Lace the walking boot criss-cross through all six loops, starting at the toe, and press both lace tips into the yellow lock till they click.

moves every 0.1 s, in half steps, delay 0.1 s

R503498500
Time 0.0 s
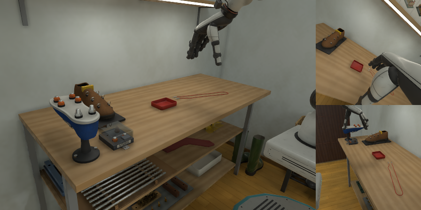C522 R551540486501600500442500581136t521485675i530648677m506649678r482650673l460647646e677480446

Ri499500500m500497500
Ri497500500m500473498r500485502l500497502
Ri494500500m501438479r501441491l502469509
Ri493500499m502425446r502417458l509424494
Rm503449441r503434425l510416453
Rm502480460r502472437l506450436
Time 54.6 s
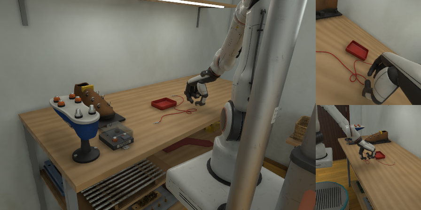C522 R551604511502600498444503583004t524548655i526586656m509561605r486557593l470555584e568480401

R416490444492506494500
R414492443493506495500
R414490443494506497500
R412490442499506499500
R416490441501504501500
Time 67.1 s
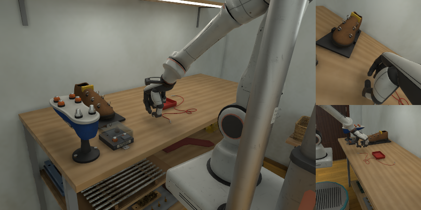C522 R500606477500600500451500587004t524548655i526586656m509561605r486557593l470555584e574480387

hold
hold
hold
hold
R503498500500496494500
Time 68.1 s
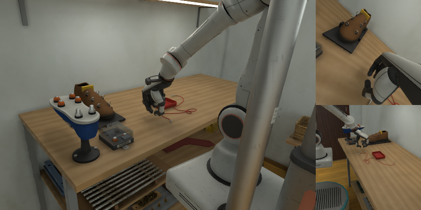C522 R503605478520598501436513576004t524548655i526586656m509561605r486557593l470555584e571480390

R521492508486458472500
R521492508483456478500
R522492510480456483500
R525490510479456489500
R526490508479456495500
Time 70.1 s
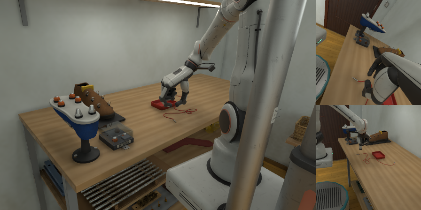C522 R524598484500600500405500468004t524548655i526586656m509561605r486557593l470555584e565482411

hold
hold
hold
hold
hold
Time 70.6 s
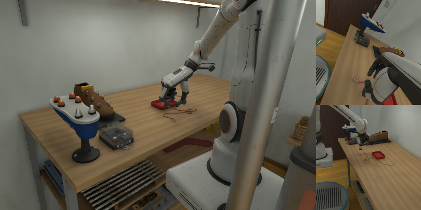C522 R524598484501600500405501468004t524548655i526586656m509561605r486557593l470555584e565482411

hold
hold
hold
hold
hold
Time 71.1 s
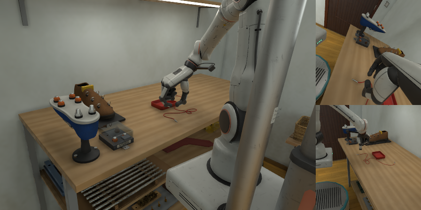C522 R524598484501600500405501468004t524548655i526586656m509561605r486557593l470555584e565482411

hold
hold
hold
hold
hold
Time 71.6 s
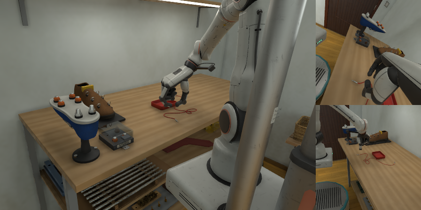C522 R524598484501600500405501468004t524548655i526586656m509561605r486557593l470555584e565482411

hold
hold
hold
hold
hold
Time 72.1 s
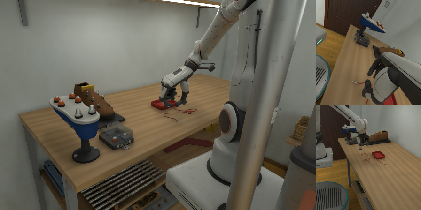C522 R524598484501600500405501468004t524548655i526586656m509561605r486557593l470555584e565482411

hold
hold
hold
hold
hold
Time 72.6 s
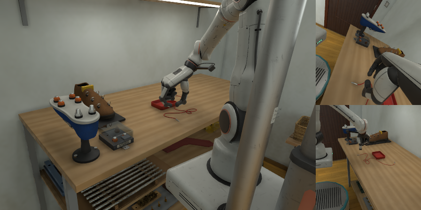C522 R524598484501600500405501468004t524548655i526586656m509561605r486557593l470555584e565482411

hold
hold
hold
hold
hold
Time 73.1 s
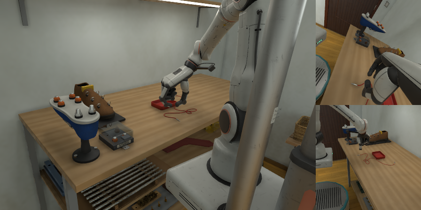C522 R524598484501600500405501468004t524548655i526586656m509561605r486557593l470555584e565482411

hold
hold
hold
hold
hold
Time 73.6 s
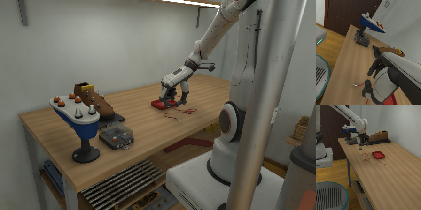C522 R524598484501600500405501468004t524548655i526586656m509561605r486557593l470555584e565482411

hold
hold
hold
hold
hold
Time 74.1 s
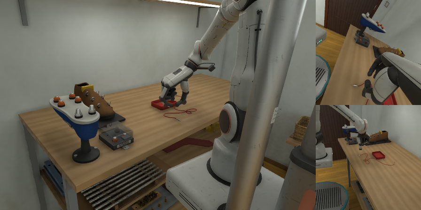C522 R524598484501600500405501468004t524548655i526586656m509561605r486557593l470555584e565482411

hold
hold
hold
hold
hold
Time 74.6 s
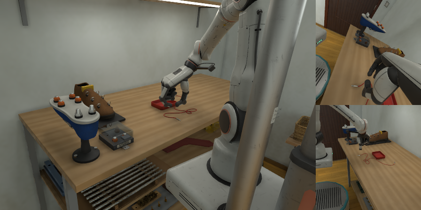C522 R524598484501600500405501468004t524548655i526586656m509561605r486557593l470555584e565482411

hold
hold
hold
hold
hold
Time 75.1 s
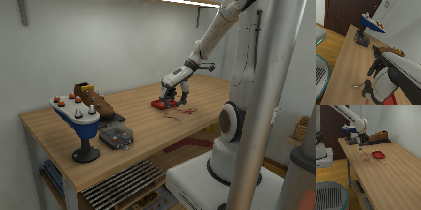C522 R524598484501600500405501468004t524548655i526586656m509561605r486557593l470555584e565482411

hold
hold
hold
hold
hold
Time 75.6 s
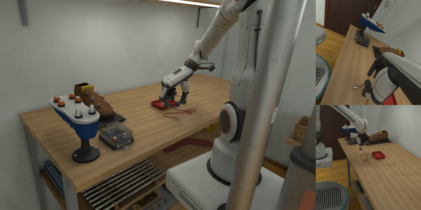C522 R524598484501600500405501468004t524548655i526586656m509561605r486557593l470555584e565482411

hold
hold
hold
hold
hold
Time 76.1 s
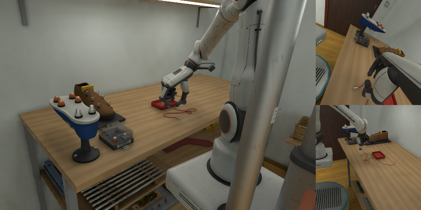C522 R524598484501600500405501468004t524548655i526586656m509561605r486557593l470555584e565482411

hold
hold
hold
hold
hold
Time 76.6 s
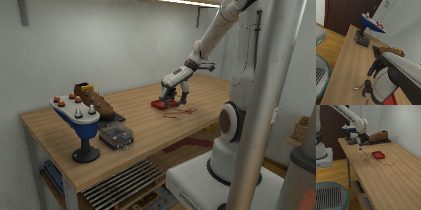C522 R524598484501600500405501468004t524548655i526586656m509561605r486557593l470555584e565482411

hold
hold
hold
hold
hold
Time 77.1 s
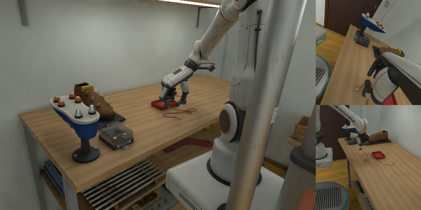C522 R524598484501600500405501468004t524548655i526586656m509561605r486557593l470555584e565482411

hold
hold
hold
hold
hold
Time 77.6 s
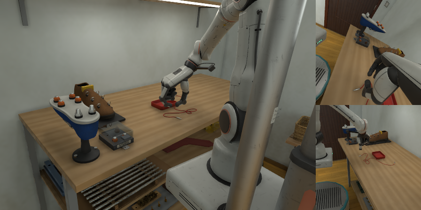C522 R524598484501600500405501468004t524548655i526586656m509561605r486557593l470555584e565482411

hold
hold
hold
hold
hold
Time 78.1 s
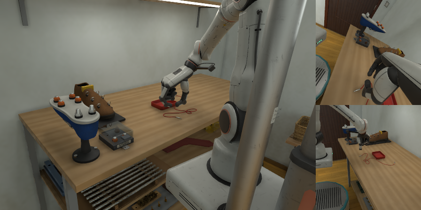C522 R524598484501600500405501468004t524548655i526586656m509561605r486557593l470555584e565482411

hold
hold
hold
hold
hold
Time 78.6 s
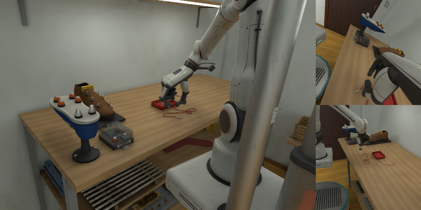C522 R524598484501600500405501468004t524548655i526586656m509561605r486557593l470555584e565482411

hold
hold
hold
R496504504500492500500t500495500i499504500
R488510511500484500500i499505500
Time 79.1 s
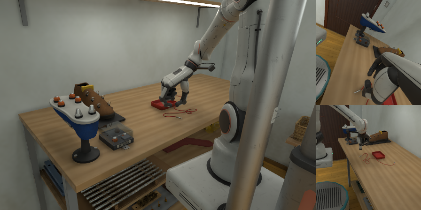C522 R524598485501600500405501467004t524548655i526586656m509561605r486557593l470555584e565482412

R481520520500472500500
R475526526500462500500
R470530530500458500500
R472528528501460499500
R478520520501470499500
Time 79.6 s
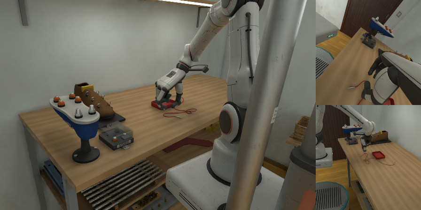C522 R517605491501600501421501439011t524543655i525591656m509562605r486557593l470555584e559488430

R487512512500480500500
R496506504
R500502500
hold
hold
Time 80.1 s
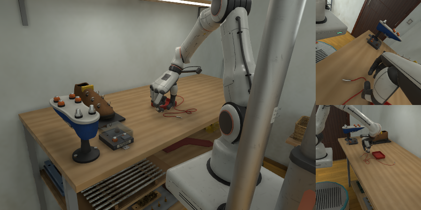C522 R515608494501600501429501429011t524543655i525591656m509562605r486557593l470555584e557490434

hold
hold
R500496497
hold
hold
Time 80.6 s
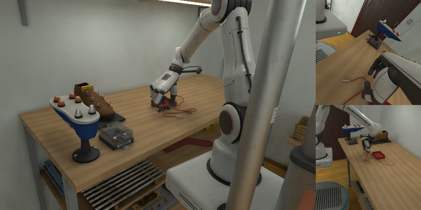C522 R515607493501600501429501430011t524543655i525591656m509562605r486557593l470555584e557490434

hold
hold
hold
hold
hold
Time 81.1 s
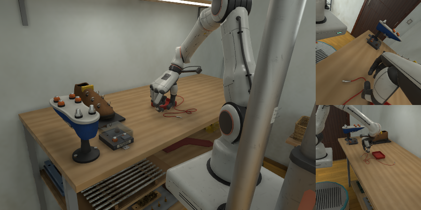C522 R515607493501600501429501430011t524543655i525591656m509562605r486557593l470555584e557490434

R499506496501502501500
R496514493501506501500
R496522490500508500500
R495524491500508500500
R497524494
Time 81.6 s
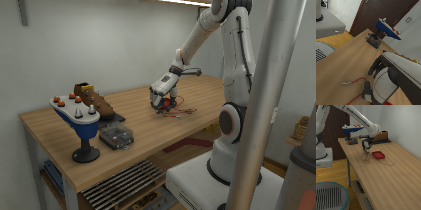C522 R514611492501600501426501433011t524543655i525591656m509562605r486557593l470555584e557490434

R500518497501502501500
R500512497
R501508499
hold
hold
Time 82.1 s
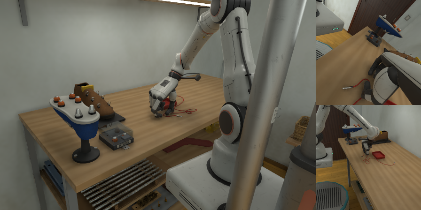C522 R513615492500600501425501434011t524543654i525590655m509562605r486557593l470555584e557491435

Rt500499500i499501502
hold
hold
Ri499501503
Ri499502503
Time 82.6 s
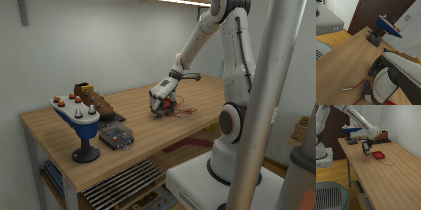C522 R513615492500600501425500434012t524542654i525590655m509562605r486557593l470555584e557491435

hold
R503504500i499502503
R503502500t500505500i500497501
Ri500496501
Rt500504500i500495500
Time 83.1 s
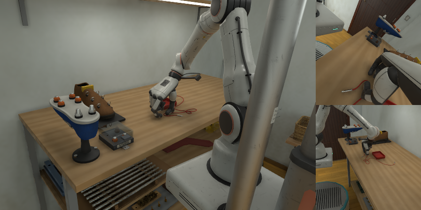C522 R513614492500600501425500434009t524545654i525589656m509562605r486557593l470555584e557491435

Rt500503500i500496500
Ri500496500
Rt500502500i500496501
Rt500503500i500496501
Rt500504500i500496501
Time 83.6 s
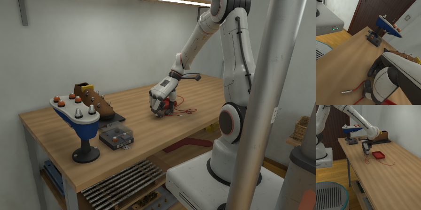C522 R513614492500600501425501434001t524549654i526582656m509562605r486557593l470555584e557491435

Rt500504500i500496501
Rt500504500i500496501
Rt500504500i500496501
Rt500504500i500496501
Rt500504500i500496501
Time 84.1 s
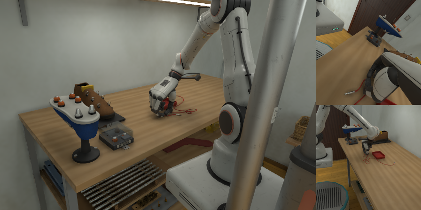C522 R513614492500600501425501434000t524555655i526576656m509561605r486557593l470555584e557490434

Rt500504500i500496500
Rt500505500i500496500
Rt500501499
Rt501503498i501497499m499500500r500500499
Rt501505497i501496498m500500496r500500496l501501497
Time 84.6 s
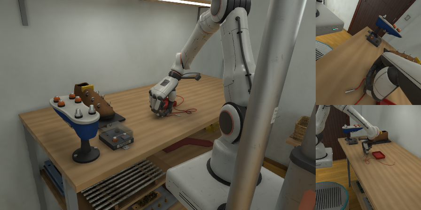C522 R513614492500600501425501434000t524557656i527574657m509561605r486557593l470555584e557490434

Rm500500495l501501496
Rm500500495r500500496
R503502497m500500495r500500496l500501496
R502498496502504496500m500500496r500500496
R500492492502510493500m500500496r499501496l500501497
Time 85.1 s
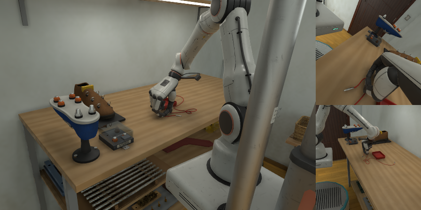C522 R513614492501600501424501435000t524557655i527574657m509562597r486558587l470557579e557490434

R498480486503518489500m500500496r499501496l500501497
R497470484504524483500m500501496l500501497
R497464481505528482500r500502498
R497464481506530483500
R498464480506534483500m500501499r500502499
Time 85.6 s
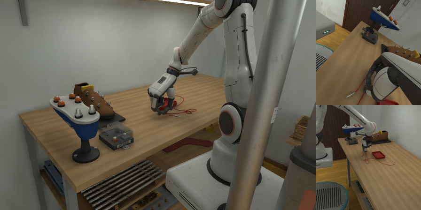C522 R513608488515599503413515452000t524557655i527574657m509563592r486559582l469558575e558485421

R498464480506534486500
R497464481508534490500
R497464481508536490500
R499466482507536493500
R497466481509536498500
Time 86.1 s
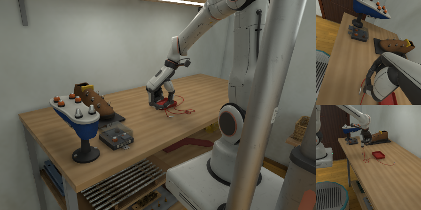C522 R513598483528596502405528485000t524557655i527574657m509564591r486560582l469558574e563481405

R495466483510536499500
R491466484508534500500
R487466485508534503500
R484468485508534506500
R482468486508534509500
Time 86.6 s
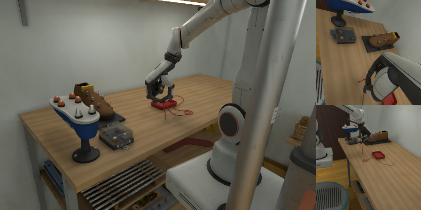C522 R510589479528596500406527520000t524557655i527574657m509564591r486560582l469558574e570480390

R484468485509536510500
R485468487508534512500
R485470487505532514500
R487470485505532517500
R488468487506532519500
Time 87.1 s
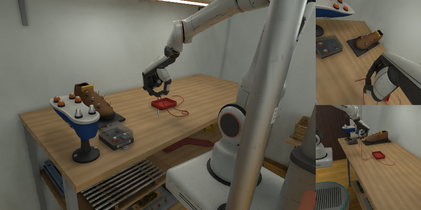C522 R505581475517599499415515551000t524557655i527574657m509564591r486560582l469558574e578482378

R488470487506530519500
R489474488505526517500
R492482491502520514500
R495488494501512510500
R497494497501506504500
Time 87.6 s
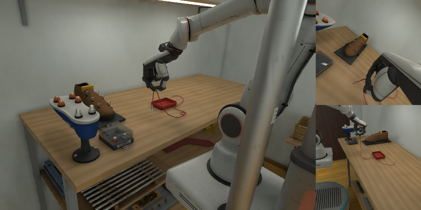C522 R501574472501600501429500571000t524557655i527574657m509564591r486560582l469558574e585485369

hold
hold
hold
hold
hold
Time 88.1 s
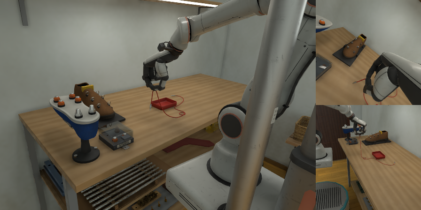C522 R501574472500600501430499572000t524557655i527574657m509564591r486560582l469558574e586486369

R501500501
hold
hold
hold
hold
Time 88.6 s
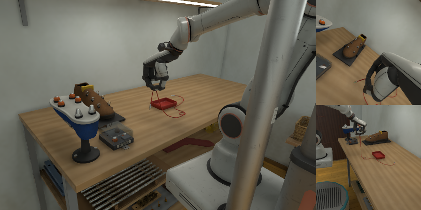C522 R501574472500600501430499572000t524557655i527574657m509564591r486560582l469558574e586485369

hold
hold
hold
hold
hold
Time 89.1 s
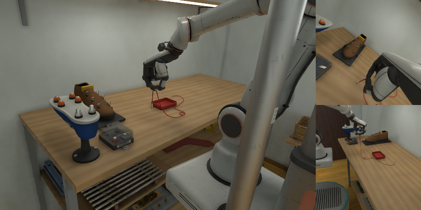C522 R501574472500600501430499572000t524557655i527574657m509564591r486560582l469558574e586485369

hold
hold
hold
hold
hold
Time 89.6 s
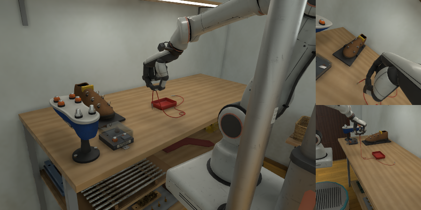C522 R501574472500600501430499572000t524557655i527574657m509564591r486560582l469558574e586485369

hold
hold
hold
R492506500500502500500
R479514498500504500500
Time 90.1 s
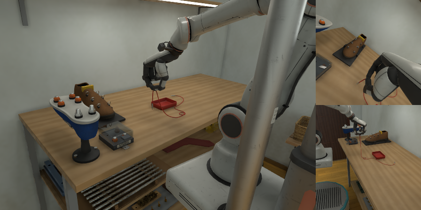C522 R500574472500600501431499572000t524557655i527574657m509564591r486560582l469558574e586485369

R461526495500506500500
R448534493500508500500
R441538494500508500500
R444538494500508500500
R459540499499508501500
